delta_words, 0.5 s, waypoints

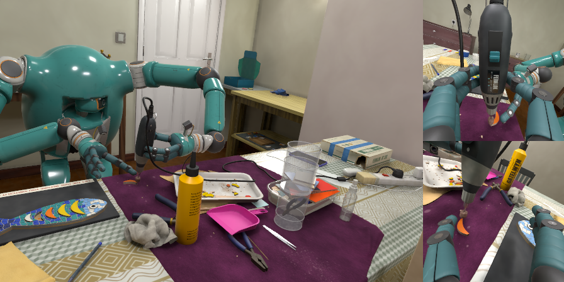R -236 391 796, 80 31 -51, -40 -36 -85, 126, tips 0 -75 145, 12 74 147, -12 74 147. L -156 310 813, -85 -4 -52, -50 -24 83, 39, tips 0 28 145, 12 -29 147, -12 -28 146. Base. Camera 450, 3 32 95, 99 -11 0

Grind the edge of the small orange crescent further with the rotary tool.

R left 8 away 2 cw 9t500499499i500500500m500499500 L left 9 up 2 near 7 tipaway 1 cw 1 tipright 2 close 14t500469486i500528491m500526491 B500500500
